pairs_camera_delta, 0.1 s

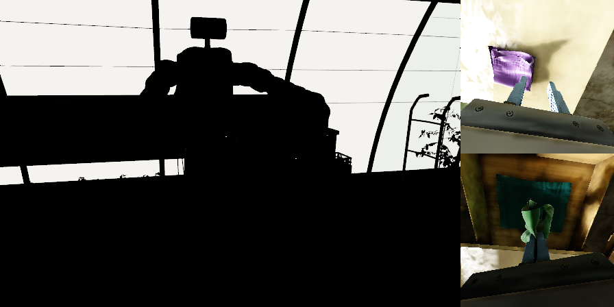R 31 16 1568, 1 97 24, 85 -14 51, 2. L 279 130 1157, -11 99 4, 99 11 3, 42. Base. Camera 1282, 1 -97 -23

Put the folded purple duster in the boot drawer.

R: position x=-8 y=+15 z=+19 rotation rx=+0.2 ry=+8.5 rz=+1.0 grip=-2 | L: position x=-13 y=+9 z=-13 rotation rx=-0.5 ry=-2.5 rz=-0.1 | base forward=+0 left=+0 turn_left=+0.0
